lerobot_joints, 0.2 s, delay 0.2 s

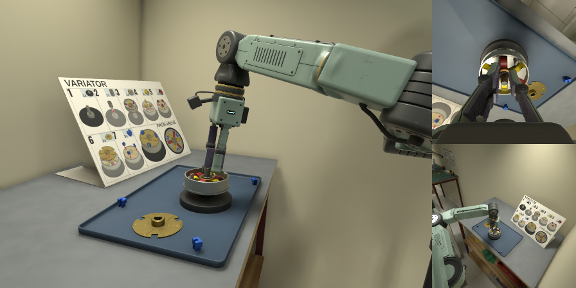R joints -95 101 73 116 -100 -98 111, 586 266 97, 10 10 -99, -72 69 0, 17. Torso joints 620. Base. Camera 263 764 273, 53 -82 -22, -83 -55 5
{"j1.pos": -95.4, "j2.pos": 100.8, "j3.pos": 72.8, "j4.pos": 116.1, "j5.pos": -100.0, "j6.pos": -97.6, "j7.pos": 111.1, "grip.pos": 14, "t1.pos": 619.7, "forward.pos": 0.0, "left.pos": 0.0, "turn_left.pos": 0.0}

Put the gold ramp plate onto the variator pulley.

{"j1.pos": -93.9, "j2.pos": 102.4, "j3.pos": 73.9, "j4.pos": 99.6, "j5.pos": -101.6, "j6.pos": -101.6, "j7.pos": 116.9, "grip.pos": 33, "t1.pos": 618.4, "forward.pos": 0.0, "left.pos": -0.1, "turn_left.pos": 0.0}
